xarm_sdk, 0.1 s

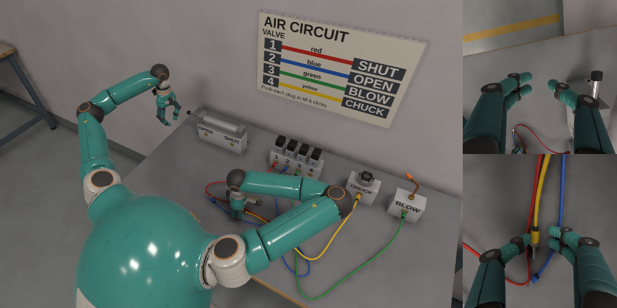R 351 -100 22, 15 7 -99, -96 -21 -17, 25, tips 0 -22 145, 12 21 146, -12 20 146. L 540 360 143, 1 0 -100, 97 -23 0, 25, tips 0 21 146, 12 -20 147, -12 -20 147. Base. Camera -202 -439 1015, 58 38 -72, 52 -86 -4
right.set_servo_cartesian([350.8, -100.1, 22.4, -170.5, 1.8, -77.3])
right.set_gripper_position(169)
right.move_thumb(0.0, -21.8, 145.1)
right.move_index(11.5, 20.6, 146.4)
right.move_middle(-11.5, 20.2, 146.3)
left.set_servo_cartesian([540.4, 359.9, 143.3, 179.8, -0.2, 76.9])
left.set_gripper_position(166)
left.move_thumb(0.0, 21.4, 145.7)
left.move_index(11.5, -20.4, 146.8)
left.move_middle(-11.5, -20.4, 146.8)
base.move(0.0, 0.0, 0.0)

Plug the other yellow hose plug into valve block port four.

right.set_servo_cartesian([340.2, -102.2, 22.3, -171.7, 1.9, -78.6])
right.set_gripper_position(170)
right.move_thumb(0.0, -21.6, 145.4)
right.move_middle(-11.5, 20.5, 146.4)
left.set_servo_cartesian([540.4, 359.8, 143.4, 179.7, -0.3, 76.8])
left.set_gripper_position(168)
left.move_thumb(0.0, 21.9, 145.9)
left.move_index(11.5, -20.1, 147.0)
left.move_middle(-11.5, -20.1, 147.0)
